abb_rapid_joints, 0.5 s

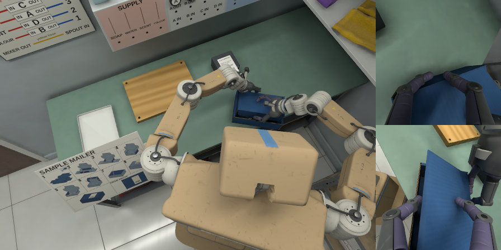R joints 80 20 -88 80 -50 2 135, 475 -19 104, 14 59 -79, 96 11 25, 66, tips 0 -40 146, 0 42 146. L joints 81 4 -99 48 -41 1 -134, 588 21 71, 38 -43 -82, -8 -90 44, 20, tips 0 18 146, 0 -18 147. Torso joints 473. Base. Camera -98 104 1173, 35 15 -93, 30 -95 -4
T_ROB_R: MoveAbsJ [79.6,20.5,-88.1,80.2,-50.2,1.6,135.3], vmax, fine, tool0;
T_ROB_R: g_MoveTo 65.7;
T_ROB_R: Set_thumb [0.0,-40.3,146.1];
T_ROB_R: Set_index [0.0,42.0,145.9];
T_ROB_L: MoveAbsJ [81.5,3.5,-98.6,48.1,-41.4,0.8,-134.4], vmax, fine, tool0;
T_ROB_L: g_MoveTo 20.0;
T_ROB_L: Set_thumb [0.0,18.4,146.0];
T_ROB_L: Set_index [0.0,-18.2,146.7];
Set_torso [473.1];
Set_base [0.0,0.0,0.0];

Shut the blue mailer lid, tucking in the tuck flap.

T_ROB_R: MoveAbsJ [80.9,15.9,-87.9,70.4,-58.7,13.1,138.0], vmax, fine, tool0;
T_ROB_R: g_MoveTo 38.6;
T_ROB_R: Set_thumb [0.0,-28.9,145.1];
T_ROB_R: Set_index [0.0,25.1,145.0];
T_ROB_L: MoveAbsJ [81.5,3.7,-98.5,48.6,-41.4,0.4,-134.2], vmax, fine, tool0;
T_ROB_L: g_MoveTo 20.7;
T_ROB_L: Set_thumb [0.0,18.9,146.1];
T_ROB_L: Set_index [0.0,-18.3,146.8];
